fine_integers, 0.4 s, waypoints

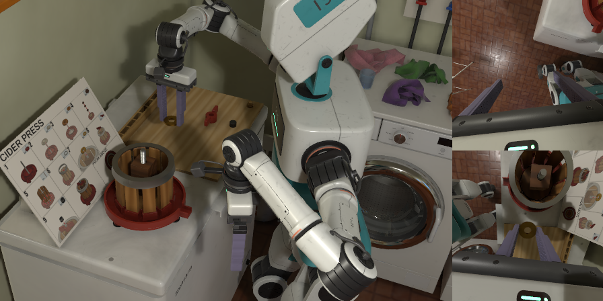R 417 -138 248, -1 -1 -100, 89 -46 0, 42. L 270 340 259, 0 0 -100, 0 -100 0, 128. Base. Camera 377 1271 1243, -6 -78 -62, -100 5 5
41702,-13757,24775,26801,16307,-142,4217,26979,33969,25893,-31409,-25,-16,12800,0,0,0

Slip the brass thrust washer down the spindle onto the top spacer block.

49003,-2727,24463,26210,17203,-32,3244,26991,33967,25885,-31426,-24,-14,12800,1,3,2
